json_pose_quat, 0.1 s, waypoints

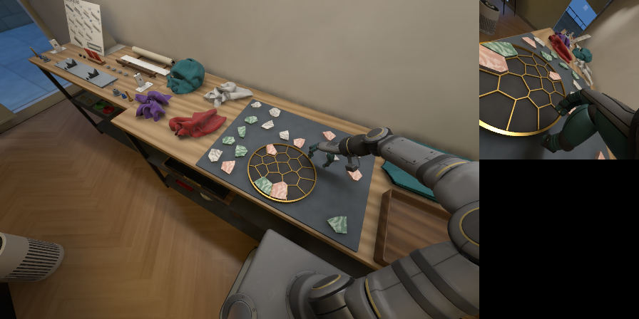R 482 133 80, -2 2 -100, 28 96 1, 47, tips 13 10 104, 18 69 106, 3 69 105. Base. Camera 1 196 635, 49 29 -82, 51 -86 0
{"arm": {"position": [0.482, 0.133, 0.080], "rotation": [0.013, -0.142, -0.990, -0.006], "gripper": 0.047, "thumb": [0.013, 0.010, 0.104], "index": [0.018, 0.069, 0.106], "middle": [0.003, 0.069, 0.105]}, "base": [0.000, 0.000, 0.000]}

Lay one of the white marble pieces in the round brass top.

{"arm": {"position": [0.571, 0.068, 0.080], "rotation": [0.007, -0.506, -0.862, -0.003], "middle": [0.003, 0.070, 0.105]}}
